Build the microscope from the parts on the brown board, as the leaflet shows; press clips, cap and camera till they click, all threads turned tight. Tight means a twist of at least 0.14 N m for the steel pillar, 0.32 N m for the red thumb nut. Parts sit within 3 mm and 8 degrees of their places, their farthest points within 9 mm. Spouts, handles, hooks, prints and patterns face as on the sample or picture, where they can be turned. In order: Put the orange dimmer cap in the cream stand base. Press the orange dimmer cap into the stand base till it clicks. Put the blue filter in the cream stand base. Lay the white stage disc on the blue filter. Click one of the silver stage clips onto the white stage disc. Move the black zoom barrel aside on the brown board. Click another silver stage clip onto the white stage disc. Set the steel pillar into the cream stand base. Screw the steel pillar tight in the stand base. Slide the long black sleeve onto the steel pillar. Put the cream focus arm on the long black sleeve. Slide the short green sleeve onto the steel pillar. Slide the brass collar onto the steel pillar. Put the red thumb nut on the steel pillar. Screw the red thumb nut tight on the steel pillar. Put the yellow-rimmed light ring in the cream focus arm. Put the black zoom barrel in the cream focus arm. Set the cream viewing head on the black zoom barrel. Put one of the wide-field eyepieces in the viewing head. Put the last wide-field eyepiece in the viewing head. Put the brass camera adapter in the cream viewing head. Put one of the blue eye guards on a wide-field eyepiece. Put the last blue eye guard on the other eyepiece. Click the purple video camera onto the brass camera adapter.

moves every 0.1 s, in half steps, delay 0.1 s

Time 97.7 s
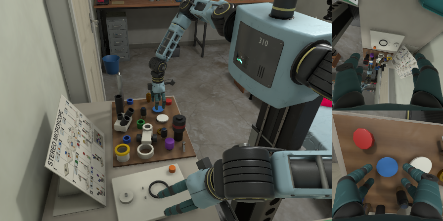C536 R491690525500600500528500404063t518461631i519540631m481540631r481460631e530574550 L516618335475584548411500454112t519566631i519434631m481434631r481566631e606564309

R503548499
R503542499
R502526501
R502512501
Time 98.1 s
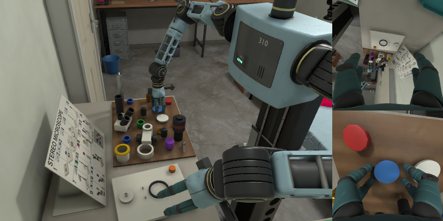C536 R491697525500600500528500404063t518461631i519540631m481540631r481460631e525578548 L515618335475584548411500454112t519566631i519434631m481434631r481566631e606564309

hold
hold
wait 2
Rt500505500i500495500m500495500r500505500
R502500501
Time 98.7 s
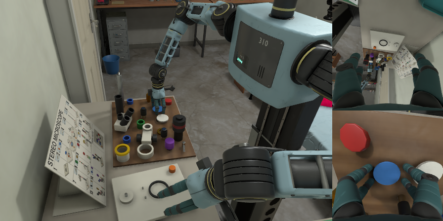C536 R491697525500600500528500404063t518461631i519540631m481539631r481460631e525578548 L516618335475584548411500454112t519566631i519434631m481434631r481566631e606564309

Rt500505500i500495500m500495500r500505500
Rt500505500i500495500m500495500r500505500
R503500499t500505500i500495500m500495500r500505500
Rt500505500i500495500m500495500r500505500
